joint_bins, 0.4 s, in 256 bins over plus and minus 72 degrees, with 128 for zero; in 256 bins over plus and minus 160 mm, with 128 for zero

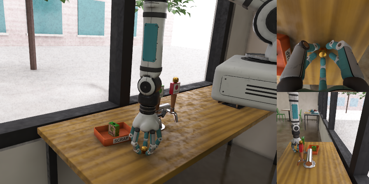R joints -4 54 126 0 -1 -106, 405 23 21, 0 0 -100, -35 94 0, 39, tips 0 -27 147, 27 -9 147, 17 23 147, -16 22 147, -26 -9 147. Torso joints 816. Base. Camera 86 707 464, 45 -85 -28, -87 -48 7

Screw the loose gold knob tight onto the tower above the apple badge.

128 128 128 128 128 128 40 128 133 128 124 130 128 125 124 128 131 124 128 133 130 128 128 128 128 128
